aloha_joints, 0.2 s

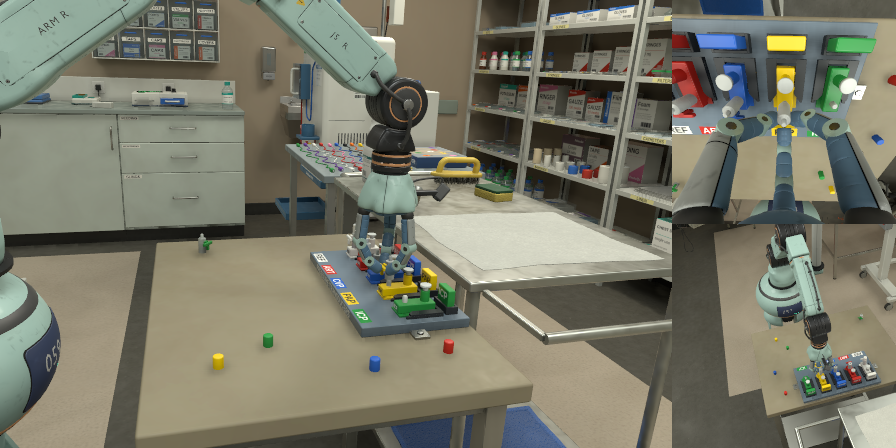R joints -1 39 84 1 51 120, 561 16 70, -1 1 -100, -48 -88 -1, 9, tips 0 -14 146, 12 7 146, -8 5 146. Torso joints 291. Base. Camera 262 -757 374, 26 92 -28, 96 -26 4
[-0.023, 0.677, 1.469, 0.011, 0.886, 2.089, 0.06, 0.000, -0.014, 0.146, 0.012, 0.007, 0.146, -0.008, 0.005, 0.146, 0.291, 0.000, 0.000, 0.000]

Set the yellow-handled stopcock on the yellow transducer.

[-0.022, 0.678, 1.468, 0.012, 0.885, 2.087, 0.00, 0.000, -0.003, 0.141, -0.003, -0.002, 0.138, 0.006, -0.003, 0.138, 0.291, 0.000, 0.000, 0.000]
